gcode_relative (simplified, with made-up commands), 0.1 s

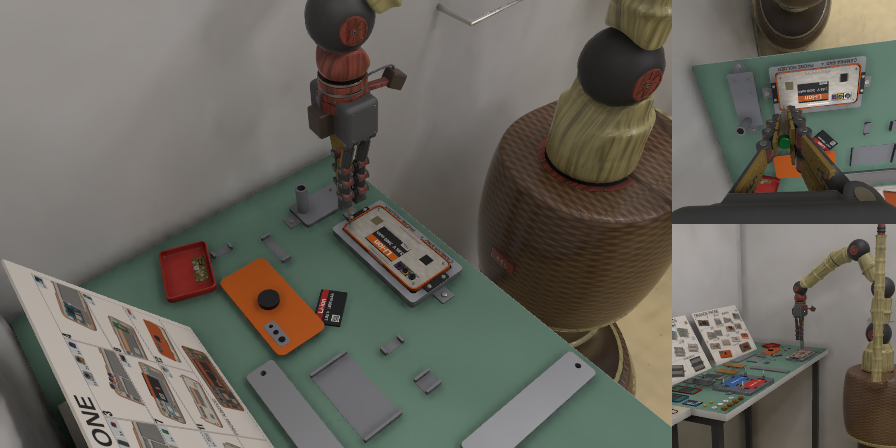R 512 -59 950, -1 0 -100, -5 100 0, 10. Base. Camera 843 512 1567, -33 -61 -72, -86 51 -4

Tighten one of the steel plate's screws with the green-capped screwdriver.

G91 G1 X0.0 Y0.0 Z0.0 A0.0 B0.1 C12.6 S0.0
